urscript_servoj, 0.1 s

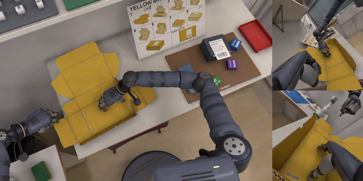R joints 65 26 -78 88 87 -57 -33, 510 18 874, 2 1 -100, 4 100 2, 96, tips 15 -8 124, 21 101 126, 3 107 124, -12 105 122, -28 102 104. L joints 87 68 -93 87 145 -63 -79, 521 278 1012, 6 -33 -94, -16 93 -34, 0, tips 24 -46 83, 17 -50 125, 6 -44 79, -10 -40 68, -22 -39 64. Torso joints 696. Base. Camera 173 81 1945, 31 -18 -94, -49 -87 0
servoj([1.1425, 0.4453, -1.3600, 1.5387, 1.5177, -0.9915, -0.5801]) # right
rq_move(0) # right
set_thumb([0.015, -0.008, 0.124]) # right
set_index([0.021, 0.101, 0.126]) # right
set_middle([0.003, 0.107, 0.124]) # right
set_ring([-0.012, 0.105, 0.122]) # right
set_little([-0.028, 0.102, 0.104]) # right
servoj([1.5260, 1.1881, -1.6264, 1.5164, 2.5280, -1.0987, -1.3710]) # left
rq_move(255) # left
set_thumb([0.024, -0.046, 0.083]) # left
set_index([0.017, -0.050, 0.125]) # left
set_middle([0.006, -0.044, 0.079]) # left
set_ring([-0.010, -0.040, 0.068]) # left
set_little([-0.022, -0.039, 0.064]) # left
set_torso([0.696])
set_base([0.000, 0.000, 0.0000])

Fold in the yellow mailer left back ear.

servoj([1.1332, 0.4307, -1.3787, 1.5030, 1.5138, -1.0047, -0.5938]) # right
set_thumb([0.015, -0.010, 0.124]) # right
set_index([0.021, 0.103, 0.126]) # right
set_middle([0.004, 0.104, 0.126]) # right
set_ring([-0.012, 0.105, 0.121]) # right
set_little([-0.028, 0.103, 0.103]) # right
servoj([1.5003, 1.1514, -1.6160, 1.4547, 2.5552, -1.1103, -1.4047]) # left
set_thumb([0.022, -0.045, 0.082]) # left
set_index([0.017, -0.049, 0.125]) # left
set_middle([0.007, -0.044, 0.074]) # left
set_ring([-0.010, -0.041, 0.066]) # left
set_little([-0.022, -0.039, 0.059]) # left
set_torso([0.695])
set_base([0.000, 0.000, 0.0001])
